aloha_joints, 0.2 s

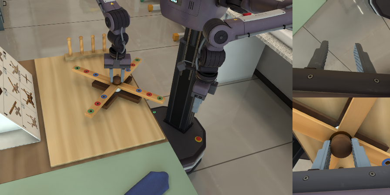R joints 91 27 -108 101 -73 -3 117, 442 -91 909, 0 -1 -100, 71 -70 0, 34. L joints 120 60 -125 111 -76 10 61, 442 302 1009, 0 0 -100, -97 -24 0, 44. Torso joints 782. Base. Camera 1166 566 1674, -62 -42 -66, -62 78 9
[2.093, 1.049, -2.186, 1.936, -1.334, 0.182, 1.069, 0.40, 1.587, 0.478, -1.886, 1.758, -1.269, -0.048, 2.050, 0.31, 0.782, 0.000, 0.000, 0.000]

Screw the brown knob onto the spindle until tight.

[2.095, 1.048, -2.185, 1.935, -1.336, 0.184, 1.068, 0.40, 1.543, 0.484, -1.835, 1.744, -1.307, -0.074, 2.546, 0.00, 0.781, 0.000, 0.000, 0.000]
